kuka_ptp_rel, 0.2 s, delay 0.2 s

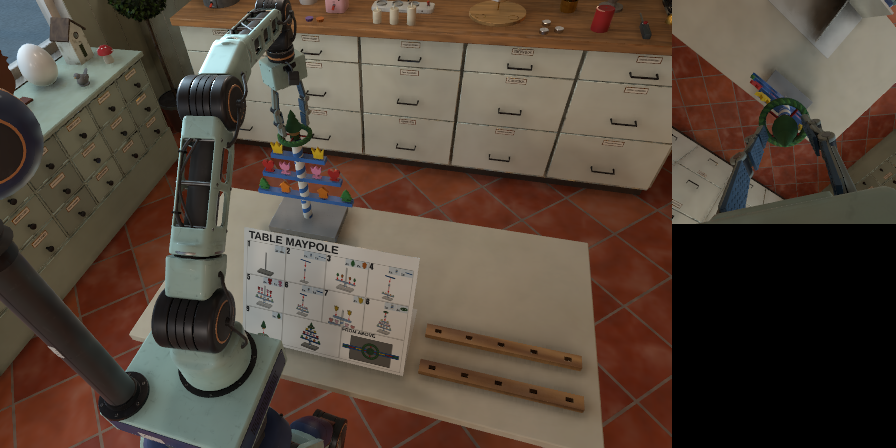R joints -7 42 -3 53 1 85 130, 646 60 370, 0 -1 -100, -82 57 0, 60. Torso joints 372. Base. Camera -293 -397 1065, 64 25 -72, 29 -95 -8

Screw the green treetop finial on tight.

PTP_REL {A1 -0.14, A2 -2.21, A3 -0.23, A4 -1.91, A5 0.06, A6 4.09, A7 0.00}
